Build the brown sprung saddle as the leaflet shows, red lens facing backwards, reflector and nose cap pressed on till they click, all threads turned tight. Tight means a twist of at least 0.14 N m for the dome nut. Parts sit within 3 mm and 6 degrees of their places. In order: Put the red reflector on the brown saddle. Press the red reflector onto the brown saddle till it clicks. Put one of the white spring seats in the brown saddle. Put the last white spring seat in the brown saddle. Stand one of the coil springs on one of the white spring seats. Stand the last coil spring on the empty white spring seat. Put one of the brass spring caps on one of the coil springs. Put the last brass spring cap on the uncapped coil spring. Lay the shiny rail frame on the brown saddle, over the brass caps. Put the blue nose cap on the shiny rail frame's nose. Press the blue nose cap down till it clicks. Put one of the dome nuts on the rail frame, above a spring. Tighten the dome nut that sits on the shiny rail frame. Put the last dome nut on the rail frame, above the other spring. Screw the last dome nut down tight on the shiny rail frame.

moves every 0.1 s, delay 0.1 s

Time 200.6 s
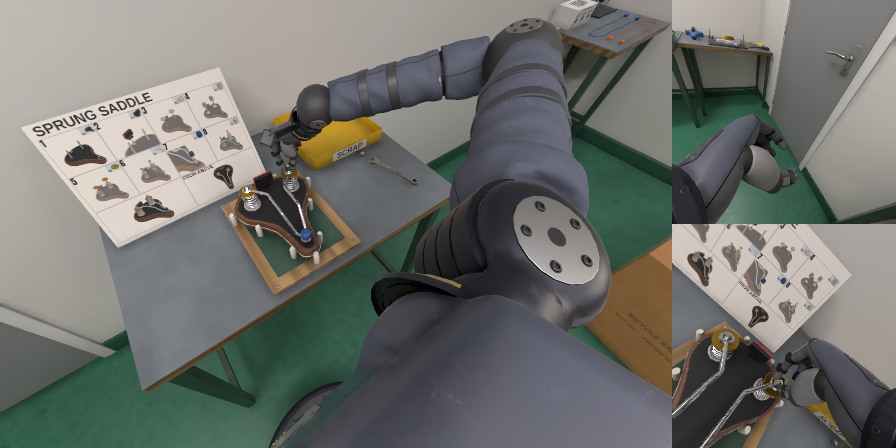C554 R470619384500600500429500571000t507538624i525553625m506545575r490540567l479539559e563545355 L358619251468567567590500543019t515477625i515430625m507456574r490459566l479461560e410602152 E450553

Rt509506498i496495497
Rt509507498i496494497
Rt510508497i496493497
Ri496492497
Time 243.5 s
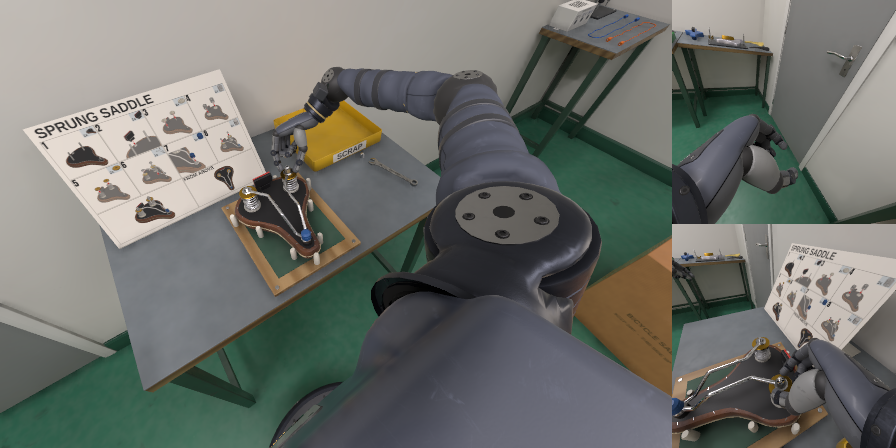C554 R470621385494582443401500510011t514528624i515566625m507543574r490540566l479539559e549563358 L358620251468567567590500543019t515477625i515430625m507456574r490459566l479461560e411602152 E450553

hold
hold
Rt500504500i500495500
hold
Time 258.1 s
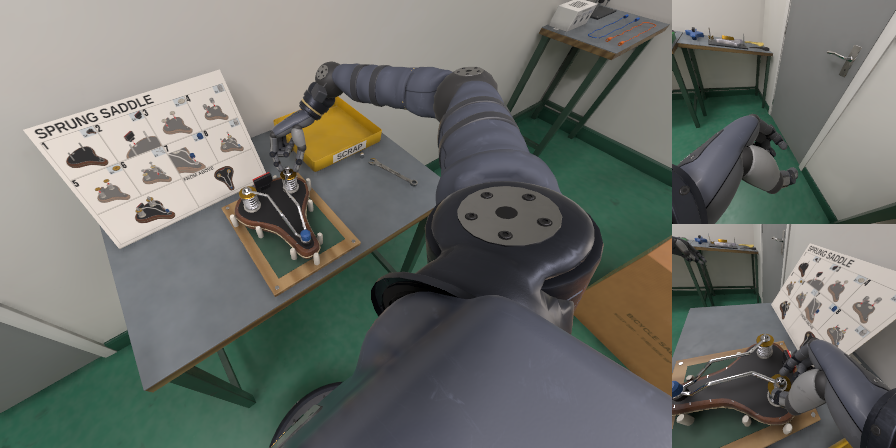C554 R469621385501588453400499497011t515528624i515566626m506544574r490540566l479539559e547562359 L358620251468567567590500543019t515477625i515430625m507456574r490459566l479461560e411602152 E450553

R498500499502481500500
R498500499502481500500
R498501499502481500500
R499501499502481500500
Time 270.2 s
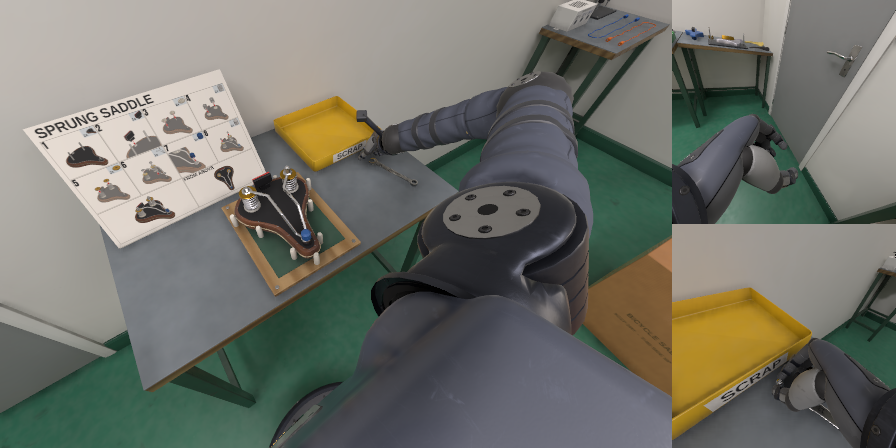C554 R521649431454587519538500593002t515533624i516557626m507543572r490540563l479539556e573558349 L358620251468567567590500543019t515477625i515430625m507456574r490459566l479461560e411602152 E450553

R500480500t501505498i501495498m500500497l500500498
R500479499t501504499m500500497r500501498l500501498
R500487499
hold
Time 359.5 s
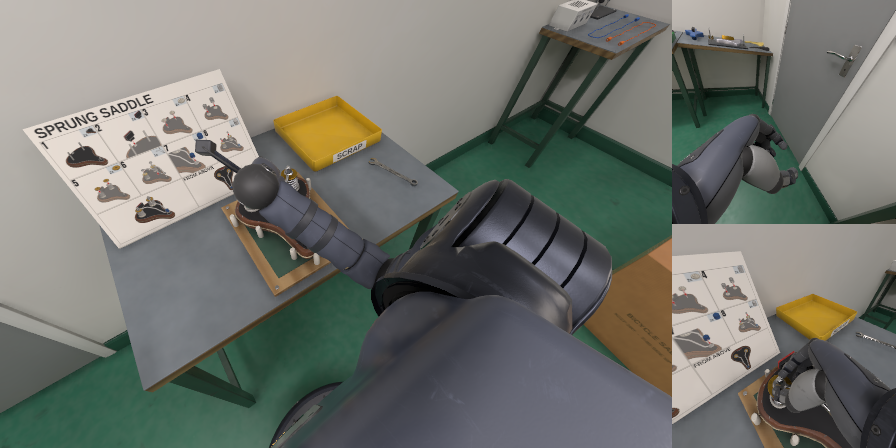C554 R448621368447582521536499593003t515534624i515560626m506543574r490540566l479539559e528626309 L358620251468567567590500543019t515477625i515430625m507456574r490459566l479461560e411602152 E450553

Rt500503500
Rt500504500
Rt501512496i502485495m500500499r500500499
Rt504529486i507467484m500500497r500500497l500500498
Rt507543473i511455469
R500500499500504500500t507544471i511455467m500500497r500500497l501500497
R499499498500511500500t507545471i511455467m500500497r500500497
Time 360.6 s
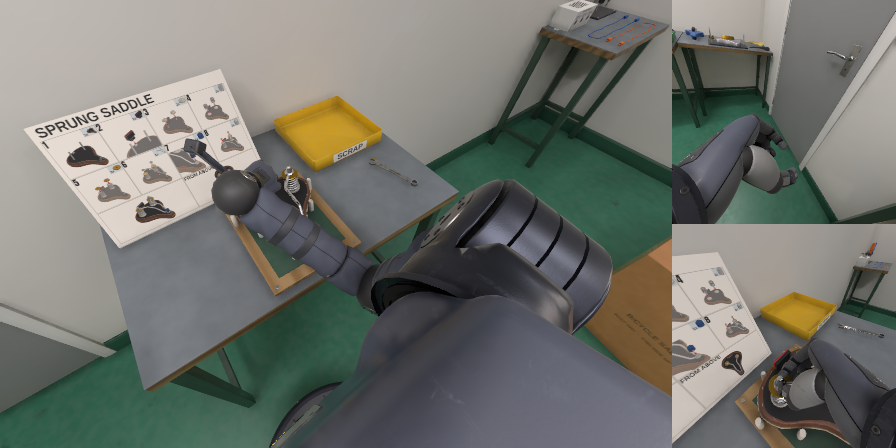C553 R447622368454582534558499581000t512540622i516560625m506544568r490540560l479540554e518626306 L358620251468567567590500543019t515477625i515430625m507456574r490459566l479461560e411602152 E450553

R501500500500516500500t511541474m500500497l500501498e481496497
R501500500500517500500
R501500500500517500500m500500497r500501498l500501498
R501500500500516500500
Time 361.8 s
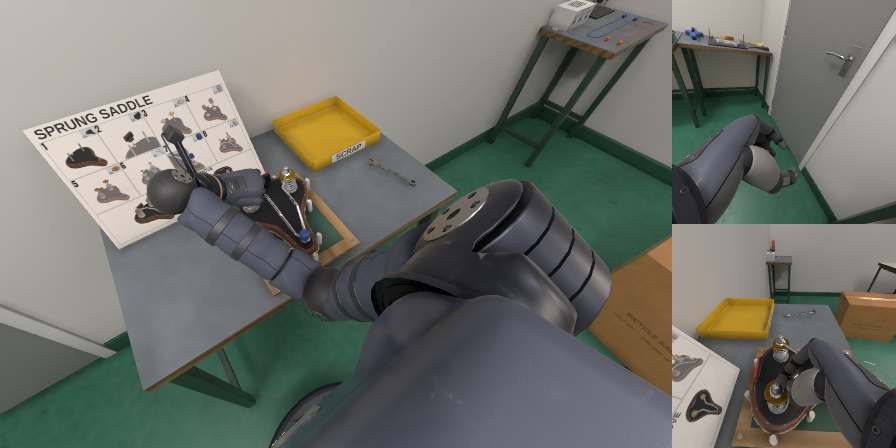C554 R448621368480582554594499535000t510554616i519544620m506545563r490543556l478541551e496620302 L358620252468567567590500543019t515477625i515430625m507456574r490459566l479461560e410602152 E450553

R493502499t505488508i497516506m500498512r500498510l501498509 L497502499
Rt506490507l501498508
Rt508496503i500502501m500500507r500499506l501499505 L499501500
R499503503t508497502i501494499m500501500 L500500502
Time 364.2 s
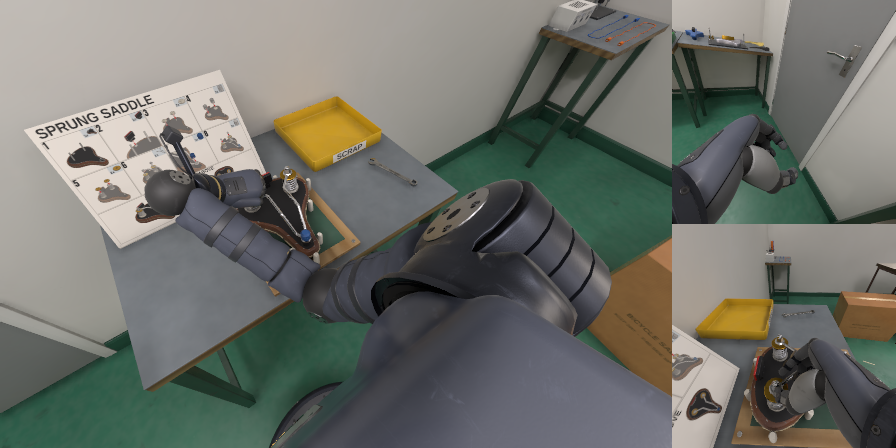C553 R448621367481582554594499534013t515526624i516566626m506543574r490541565l478540559e497620301 L358620252468567567590500543019t515477625i515430625m507456574r490459566l479461560e411602152 E450553

Rt501500500r500499501l501500501
Rt499504500r500499501
Rl501499501
hold
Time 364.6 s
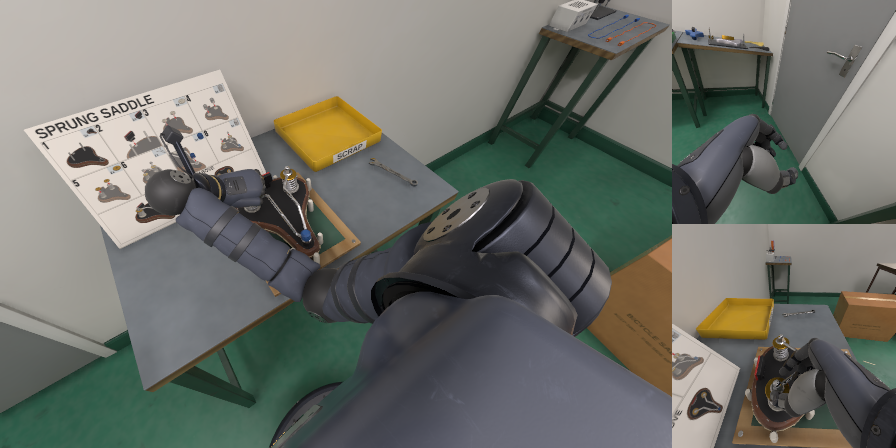C553 R448621367481582554594499534013t515527624i515566626m506544575r490540566l479539560e496620301 L358620252468567567590500543019t515477625i515430625m507456574r490459566l479461560e411602152 E450553

hold
Rt500501500
R501500500
R501496498
R502486493500499500500e490500483
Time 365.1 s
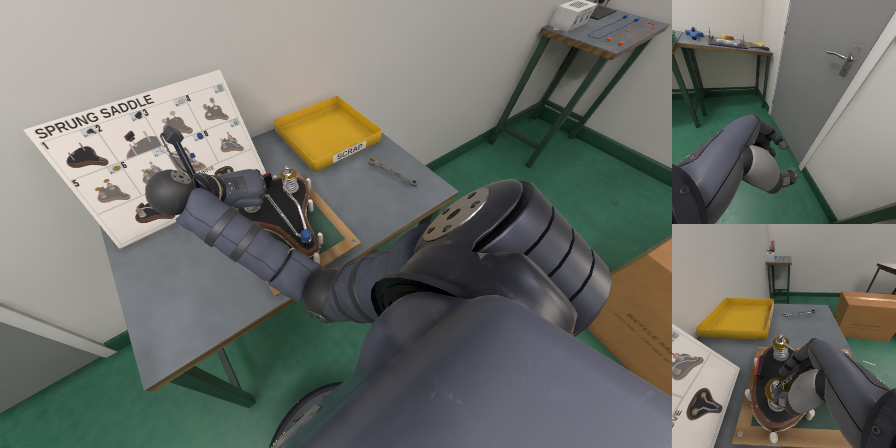C554 R448621367481582554594499535012t515528624i515566626m506544575r490540566l479539560e496620301 L358620252468567567590500543019t515477625i515430625m507456574r490459566l479461560e411602152 E450553

R508478491500498500500e491501480
R523481496502496501500e511507493
R537490506503495502500e533514505
R546500514504493502500e545517506
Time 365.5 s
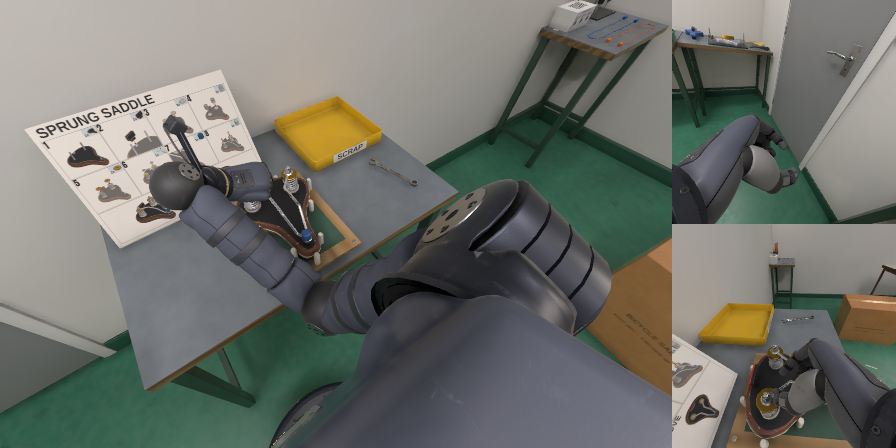C553 R457613366476580555592500540012t515528624i515566626m506544575r490540566l479539560e501623297 L358620252468567567590500543019t515477625i515430625m507456574r490459566l479461560e411602153 E450553

R549506518504492503500e551516502
R550507519504492503500e557513502
R550506518504492502500e560509503
R550506518504492502500e560506498
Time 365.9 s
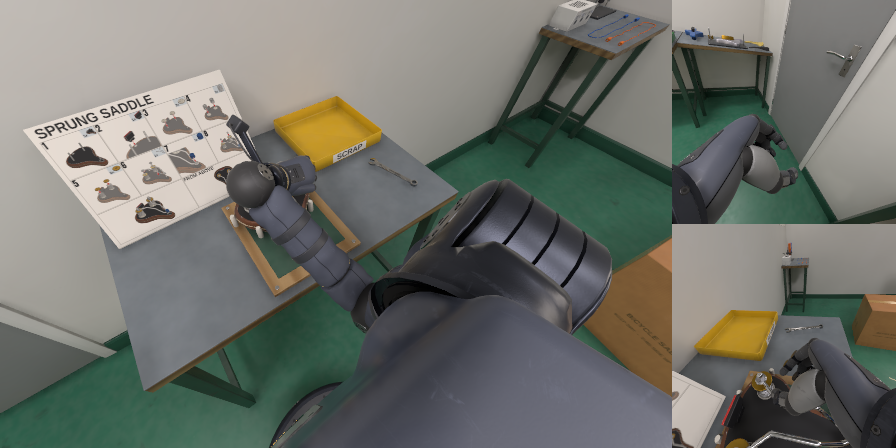C553 R478616374467576556586501551012t515528624i515566626m506544575r490540566l479539560e525629298 L358620252468567567590500543019t515477625i515430625m507456574r490459566l479461560e411602152 E450553

R550507519504493503500e558502492
R549507519504493503500e552500483
R549506518504492502500
R549506517504492502500
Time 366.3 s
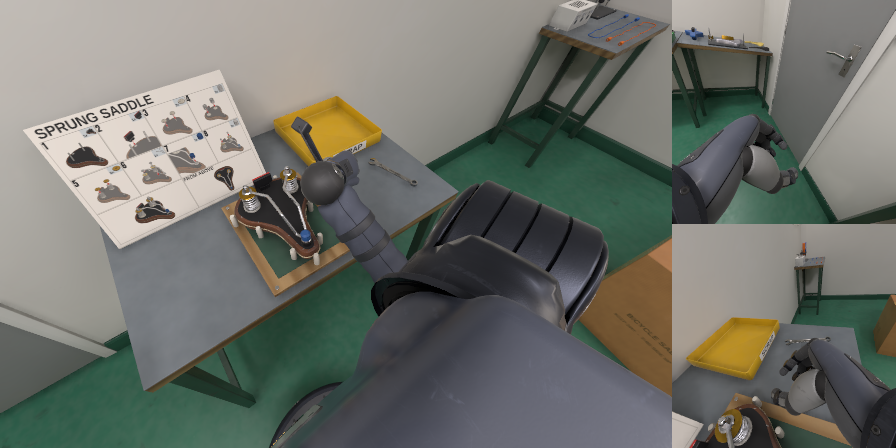C554 R499619382457571555579501561012t515528624i515566626m506544575r490540566l479539560e548629293 L358620252468567567590500543019t515477625i515430625m507456574r490459566l479461560e411602152 E450553

R546506517504493502500
R536505514504495502500e538489488
R524503509503497502500
R511501504
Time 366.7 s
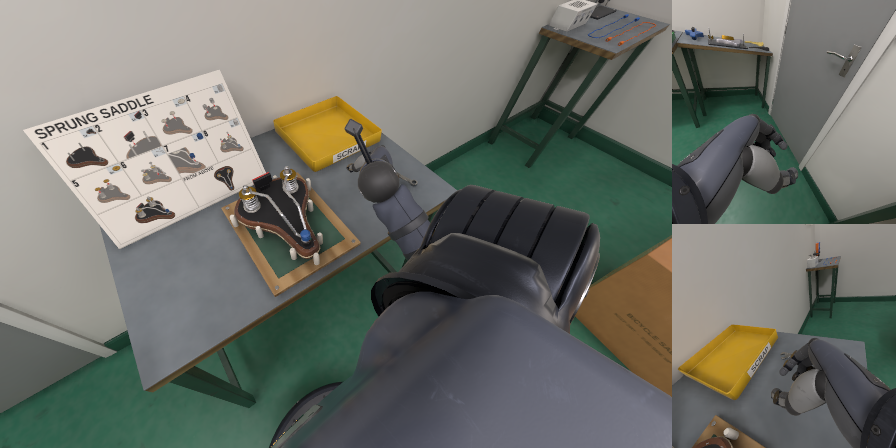C554 R514620388450567555574500567012t515528624i515566626m506544575r490540566l479539560e565624287 L358620252468567567590500543019t515477625i515430625m507456574r490459566l479461560e410602152 E450553

R503501501500500500500
hold
hold
hold
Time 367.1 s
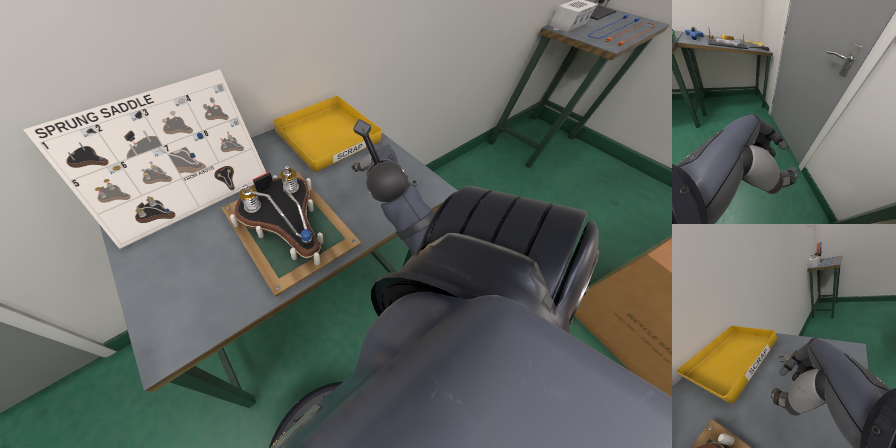C554 R515621388450567555574500567012t515528624i515566626m506544575r490540566l479539560e566624287 L358620252468567567590500543019t515477625i515430625m507456574r490459566l479461560e411602152 E450553

hold
hold
hold
hold
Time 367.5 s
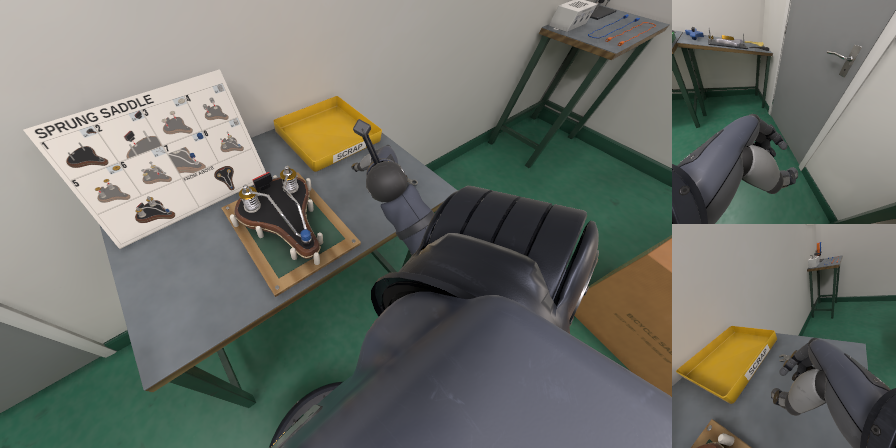C553 R515621388450567555574500567012t515528624i515566626m506544575r490540566l479539560e566624287 L358620252468567567590500543019t515477625i515430625m507456574r490459566l479461560e411602152 E450553

hold
hold
hold
hold
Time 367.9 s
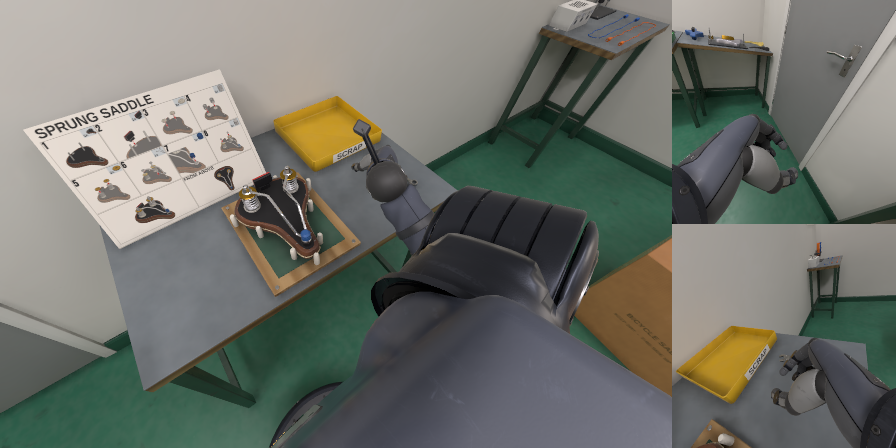C554 R515621388450567555574500567012t515528624i515566626m506544575r490540566l479539560e565624287 L358620252468567567590500543019t515477625i515430625m507456574r490459566l479461560e411602152 E450553

done
